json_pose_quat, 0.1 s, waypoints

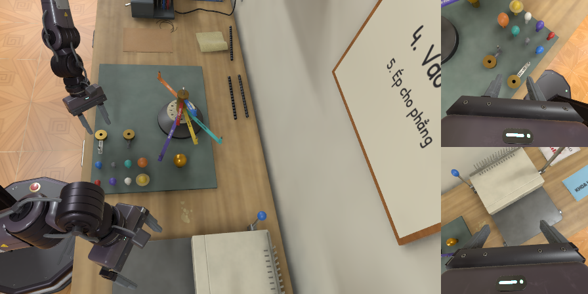R 596 -125 281, 48 -5 -88, -10 -99 0, 110. L 303 256 77, 41 -28 -87, -58 -82 0, 52. Base. Camera 672 -252 984, 3 52 -85, 96 22 16
{"right": {"position": [0.596, -0.125, 0.281], "rotation": [0.015, 0.968, -0.050, 0.246], "gripper": 0.110}, "left": {"position": [0.303, 0.256, 0.077], "rotation": [0.076, 0.921, -0.293, 0.246], "gripper": 0.052}, "base": [0.000, 0.000, 0.000]}

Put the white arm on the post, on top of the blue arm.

{"right": {"rotation": [0.016, 0.969, -0.050, 0.243]}, "left": {"position": [0.303, 0.254, 0.073], "rotation": [0.079, 0.922, -0.287, 0.246]}, "base": [0.000, 0.000, -0.001]}
